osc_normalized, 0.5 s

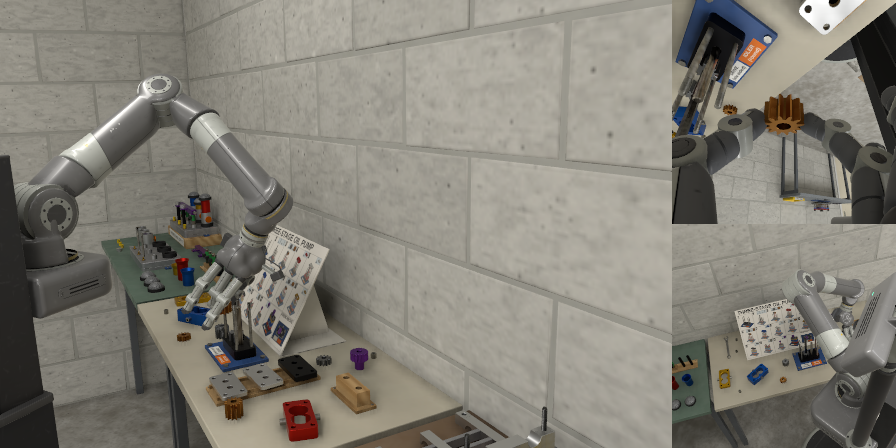R 322 -251 192, -2 49 -87, -100 -4 0, 29, tips 0 -28 175, 30 94 176, 0 25 178, -30 94 176. Base. Camera -706 -1123 645, 86 47 -21, 48 -88 -3

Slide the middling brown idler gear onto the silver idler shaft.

[0.262, 0.089, 0.049, 0.005, -0.005, -0.516, 0.81, 0.000, 0.000, 0.000, 0.000, 0.000, 0.000, 0.000, 0.000, 0.000, 0.000, 0.000, 0.000, 0.000, 0.000, 0.000]
